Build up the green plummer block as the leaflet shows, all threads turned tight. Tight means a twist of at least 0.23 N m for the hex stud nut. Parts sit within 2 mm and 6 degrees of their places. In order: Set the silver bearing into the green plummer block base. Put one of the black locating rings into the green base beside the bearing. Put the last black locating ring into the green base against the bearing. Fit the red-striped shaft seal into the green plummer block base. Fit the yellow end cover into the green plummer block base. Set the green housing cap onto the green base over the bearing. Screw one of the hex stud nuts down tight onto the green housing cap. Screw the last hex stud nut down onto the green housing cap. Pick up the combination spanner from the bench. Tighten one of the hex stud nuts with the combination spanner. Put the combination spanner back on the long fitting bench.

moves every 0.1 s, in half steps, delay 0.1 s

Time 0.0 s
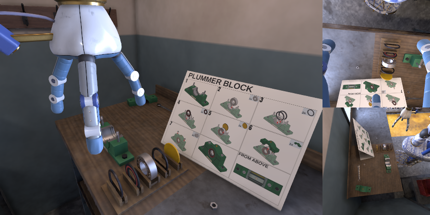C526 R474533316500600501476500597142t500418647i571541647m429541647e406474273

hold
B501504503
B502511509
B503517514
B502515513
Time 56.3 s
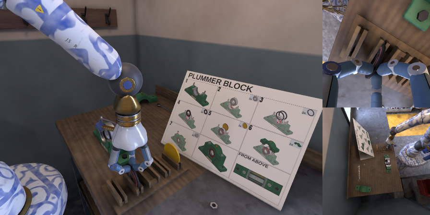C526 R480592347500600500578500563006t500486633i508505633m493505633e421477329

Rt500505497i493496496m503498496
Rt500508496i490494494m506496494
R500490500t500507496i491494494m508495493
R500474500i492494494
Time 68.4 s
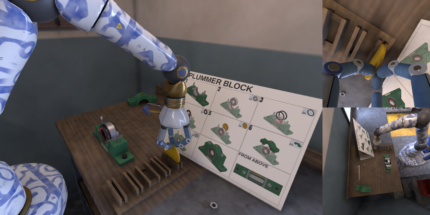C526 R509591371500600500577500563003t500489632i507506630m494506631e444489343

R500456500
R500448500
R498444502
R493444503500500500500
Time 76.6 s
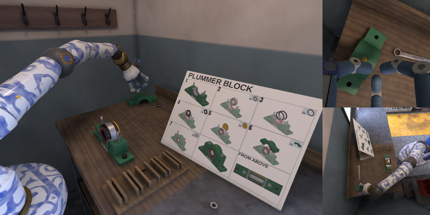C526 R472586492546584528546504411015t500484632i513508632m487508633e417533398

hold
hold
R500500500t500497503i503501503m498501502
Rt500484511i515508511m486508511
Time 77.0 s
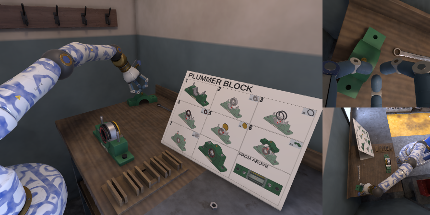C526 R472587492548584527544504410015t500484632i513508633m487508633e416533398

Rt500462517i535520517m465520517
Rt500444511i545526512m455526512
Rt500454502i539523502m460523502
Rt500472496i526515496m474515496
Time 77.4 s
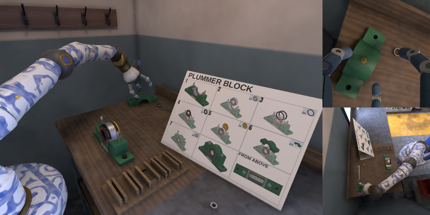C526 R472587492548584527544504410108t500436650i552530650m448530651e416533399

Ri513508497
hold
Rt500499500
hold
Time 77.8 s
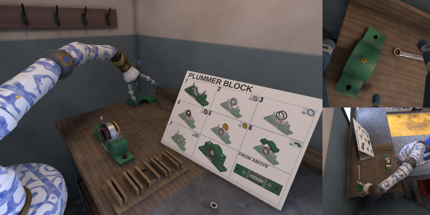C526 R472587492548584527544504410142t500418646i571541647m430541647e416533398

Rt500505500i497498500m505497501
Rt500502499i483490505m517490505
Rt500502499i483490505m517490505
Rt500503500i483490504m517490504
Rt500504501i483490502m517490502
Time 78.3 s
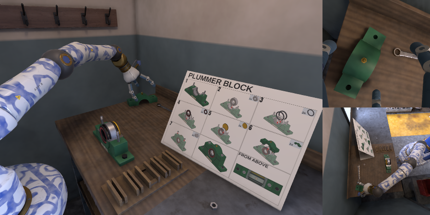C526 R472587492548584527544504410127t500421646i559534650m443533650e416533398

Rt500505501i485492501m514491501
Rt500507500i489493499m511493499
Rt500506500i492495499m508496499
Ri494496498m506497498
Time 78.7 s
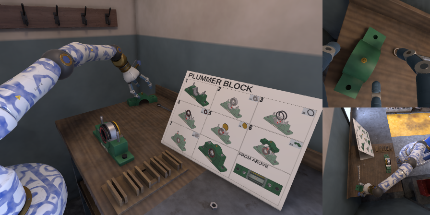C526 R472587492548584527544504410094t500428647i541523652m460523652e416533398

Ri494497498m505497498
Ri495497498m505497498
Rt500499500i495497497m505497497
Ri495497497m505497497
R500506500
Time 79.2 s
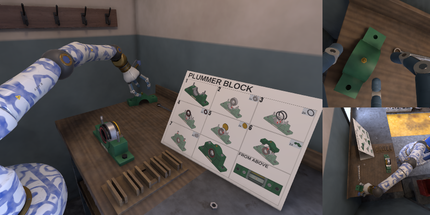C526 R472587492548584527544504410077t500430647i530517648m470517648e416533398

R498516498i498499499
R498526498500498500500
R500528498
R500528498
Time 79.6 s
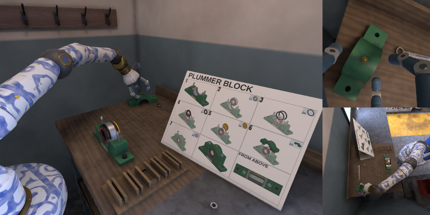C526 R472591492547584528545504411074t500430647i528516647m472516647e415533399

R500526498
R500524498
R500522500
R500518500
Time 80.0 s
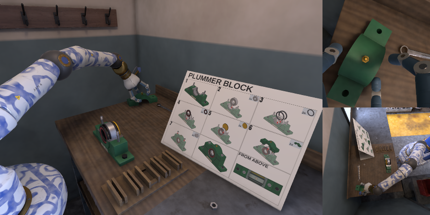C526 R472597492547584528545504411074t500430647i528516647m472516647e414534399

hold
hold
hold
hold
Rt500511500i497499500m503498500
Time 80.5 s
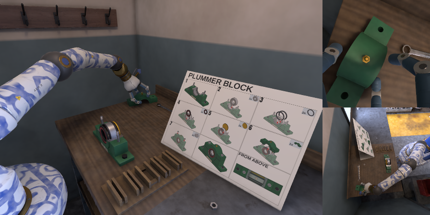C526 R472598492547584528545504411074t500430647i528516647m472516647e414535399

Rt500514500i495497500m505497500
Rt500513500
Rt500504500i495497500m505497500
Ri495497500m505497500
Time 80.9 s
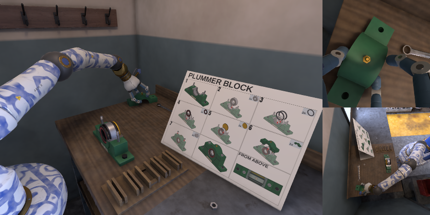C526 R472598492547584528545504411059t500441647i524514647m477513647e414535399

Ri495497500m505497500
Rt500510500i494496497m506496497
Rt500522498i483489490m517490490
Rt500533495i474483482m526484482
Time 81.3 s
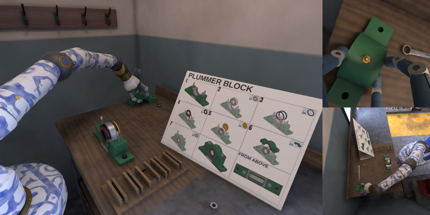C526 R472598492547584528545504411052t500442647i518512646m482512646e414535399

Rt500535494i476482482m524482483
Rt500535493i485482487m514482488
Rt500532495i492481491m510481490
R498498500i493480491m509480490
hold
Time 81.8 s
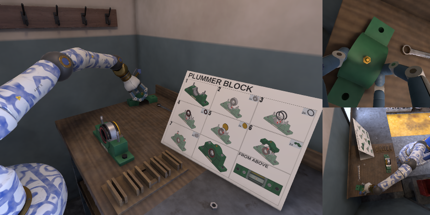C526 R472599492547584528545504411039t500444646i506511641m493511642e414535399

Ri494479491m508480490
R500494502
R500480502t500532494i495478491m507479490
R500460500i496478491m506479490
R498436498502500500500i498478492m506479490
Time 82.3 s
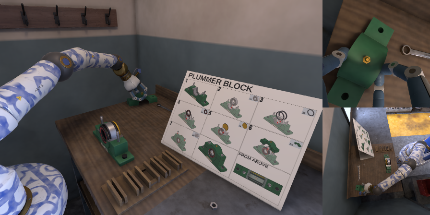C526 R472597492547584527545503411039t500443646i506511642m492510642e415535399

R496418497504498501500
R499416496502490500500i499478493m505479491
R500418492502480500500
R500420480502470500500i501478493m504479491
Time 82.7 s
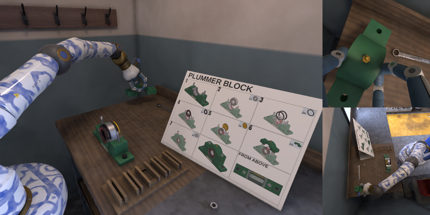C526 R472582492546584530550504413039t500442646i506510642m492510642e415529397

R497420467502464500500
R493426445502458500500i502478493m503478491
R488440426502454502500
R486460405502450502500
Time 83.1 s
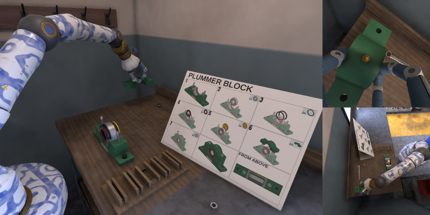C526 R471568484535584542572504431039t500442646i507509642m491509642e415509386

R485476395502446502500
R486488387502446502500
R486490389500446502500
R486490389500446502500
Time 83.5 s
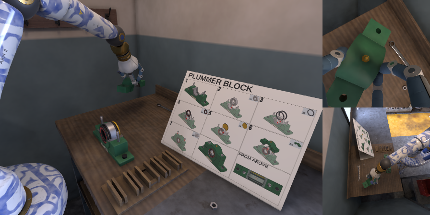C526 R468565461517583552594503465039t500441646i507509642m491509642e421489363

R486492389499446504500
R488492389501446504500t500534495i503479494m503479492
R487490391501444504500
R485490391501444504500
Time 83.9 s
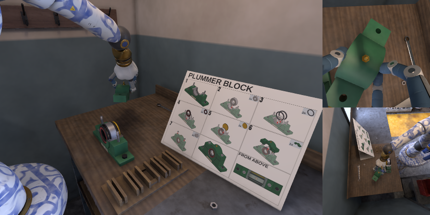C526 R464565438496584555600502505039t500441646i507509642m491508642e425481343

R485492393499446506500
R487492391499444506500
R488494396499446504500
R488500406499452504500
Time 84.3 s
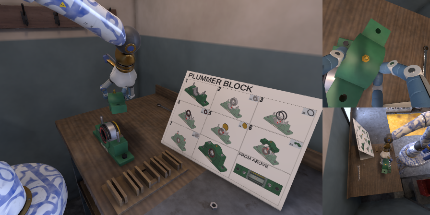C526 R460565415474584548589502545039t500441646i507509642m491508643e424478334

R490506418499460506500
R493514442499476506500
R497518463
R497510483
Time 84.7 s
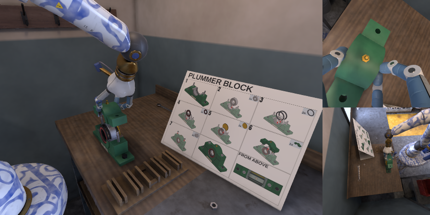C526 R458568399463583541576502565039t500441646i507509642m491508643e424478330

hold
R500494498498500502500
Ri503480495
hold
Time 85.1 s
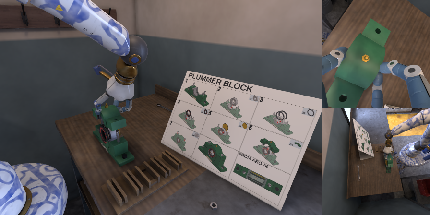C526 R458570398463584540576502565039t500441646i507509642m491508643e424478330

R500494498497500504500
hold
hold
R501496496505500507500
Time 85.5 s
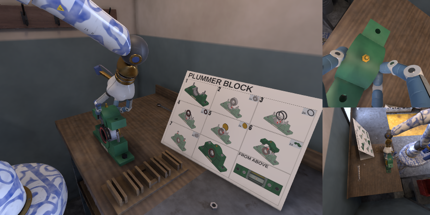C526 R458570398462584540576503565039t500441646i507509642m491508643e425478330

R501500496510502510500
R501502496512502511500
R500502498510502510500
R500498498
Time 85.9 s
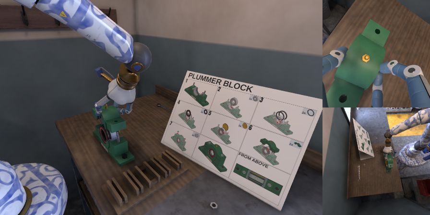C526 R458571398458578546576503565039t500441646i507509642m491508643e427479330

R501496496502500502500
hold
R500494498
hold
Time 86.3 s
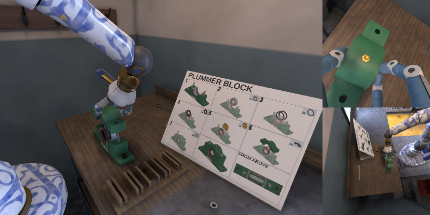C526 R458571398457577548576503564039t500441646i507509642m491508643e428479330

R500494498504500503500
R500496498505500503500
R501496496
hold
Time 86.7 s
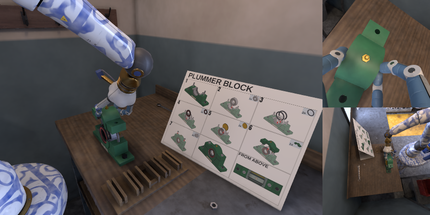C526 R458571398457575550576501565039t500441646i507509642m491508643e428479330

R500500498
R500506498
R500508498
R498506498
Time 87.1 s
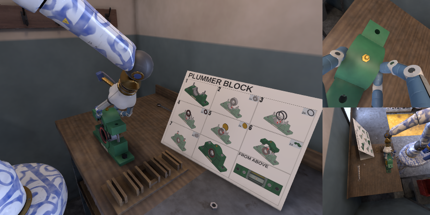C526 R458573398457575550576501565039t500441646i507509642m491508643e429480330

hold
R500496498
R500494498500500502500
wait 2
R500500498
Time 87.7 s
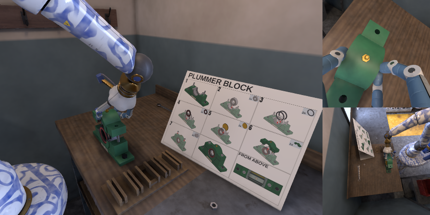C526 R458574398457575550576501564039t500441646i507509642m491508643e430480330

R500506498
R500508498
R501506496
R501502496
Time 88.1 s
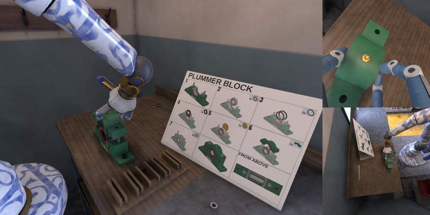C526 R458576398457575550576501565039t500441646i507509642m491508643e431480331

hold
hold
hold
R498506500
R498516500e515506497
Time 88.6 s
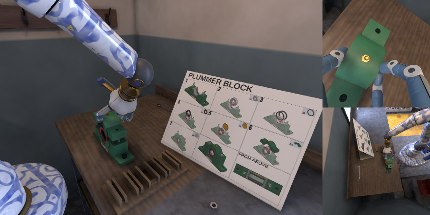C526 R458577398457575550576501565039t500441646i507509642m491508643e432481331

R498522500
R496524501
R498526502t500534495i501480494m500481494
R501510496
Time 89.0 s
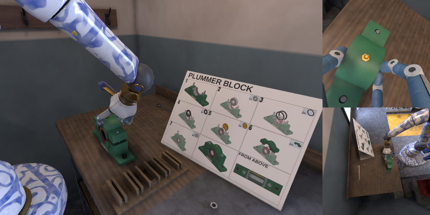C526 R458582398457575550577502564039t500441646i509508643m492508642e435482331

R498502498
hold
hold
Rt500487499i507504499m493504499
Rt500482497
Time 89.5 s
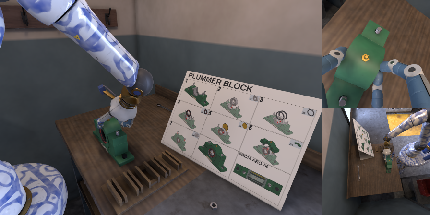C526 R458584398457575550577501564040t500441646i509508643m492508642e436482331

Rt500478495i507504499m493504499
Rt500487497i507504498m493503498
R500506500500500498500t500497501i507504499m493503498
Rt500505503i511506501m490505500
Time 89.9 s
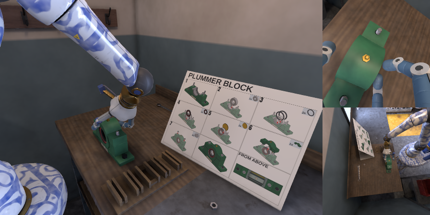C526 R458583398456575550576502564065t500420642i516513641m485512640e436482331

Rt500508503i509504504m489505504
R500498500t500507503i505500504m495501504
Rt500505502i502499503m499499503
Rt500503501i501499502m500499503
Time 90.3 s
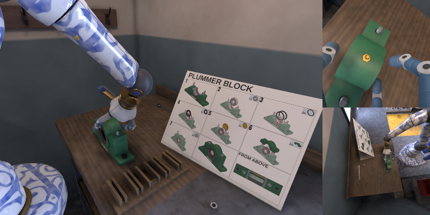C526 R458584398457575550576501564076t500426646i527517644m473517643e436482331

Ri500500502m498500503
hold
R500496500t500512500i500499501m500500501
R500482500t500518500i495496500m505497500
R500464500t500520500i491494500m509494500
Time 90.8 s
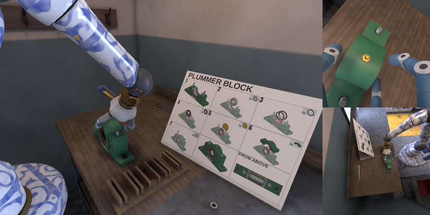C526 R458584398457575550576501564072t500432647i528516647m472516646e436482331

R502448498t500504500i499500500m503498500
R509438496500498500500t500508500i494497497m505497497
R524442482496484497500t500509499i490495496m509495496
R544452466493468493500t500511499i489494496m509495497
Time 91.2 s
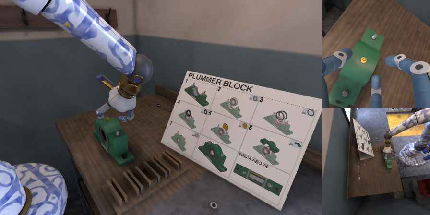C526 R458573397457576549576501565053t500447647i522513646m478512646e430480329

R563468452490458490500t500501500i501500502m499500503
R573484441490454488500t500503500i504502503m497502503
R578494436491450486500t500508501
R581500433491448484500t500512500m499501501
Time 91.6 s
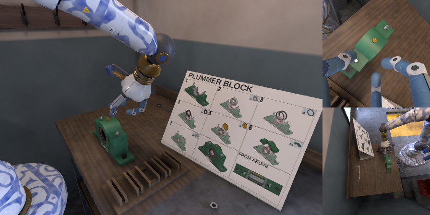C526 R470566387452582532555500583041t500455646i517510645m482510646e436482330

R583502431493448482500t500512500
R583502431494448480500t500512500
R581500431496448481500t500512500
R579500432498448481500t500507497i490494495m511494495
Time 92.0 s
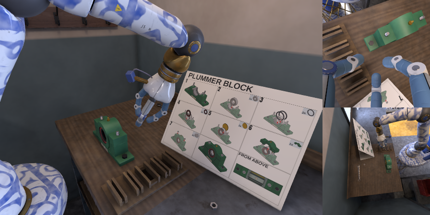C526 R488566371455589509520500598033t500470647i518511646m481511647e447488331

R581502431500446480500t500515493i478487488m522487487
R581502431502446480500t500501500i500500501m500499500
R581502431504448480500t500506499i498499499m502498499
R579502430504448480500t500495504i512508506m488508506
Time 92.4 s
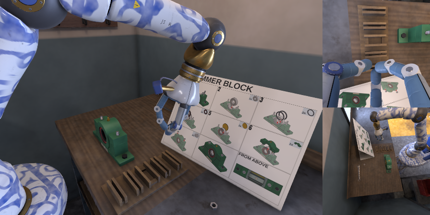C526 R506566356468594494481499598006t500483643i507503641m493503641e453492329

R577506430506448481500m491506504
R577514432509448484500
R569536441509450484500i503502501
R557558448511450484500
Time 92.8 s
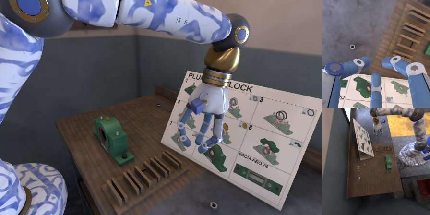C526 R523567341483598490446499584025t500479646i518510647m482510646e457495324

R538576465513452486500
R525588477513454488500
R513592486513456488500
R506586493512462490500
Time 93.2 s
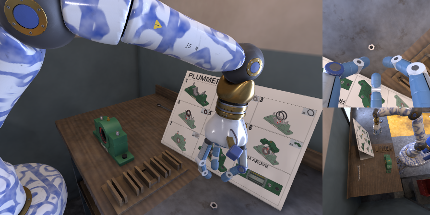C526 R533582333495600495420499560027t500478647i518511647m481511647e461498317

R500570498509476494500
R500548502
R500524502
hold
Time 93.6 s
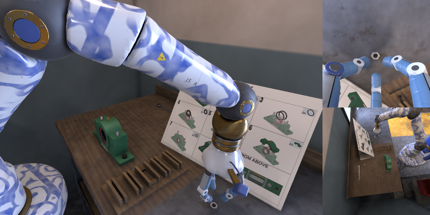C526 R534597332500600501411499545027t500478647i518511647m481511647e463501313

hold
hold
R500512498500498500500
R501522496
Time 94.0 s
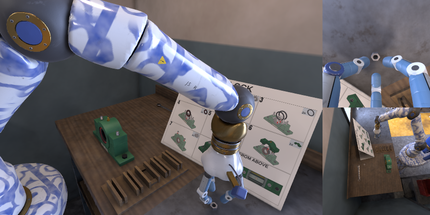C526 R534599332500600501411500545027t500478647i518511647m481511647e463501313

R501526496
R501526496
R500526498
R500522500
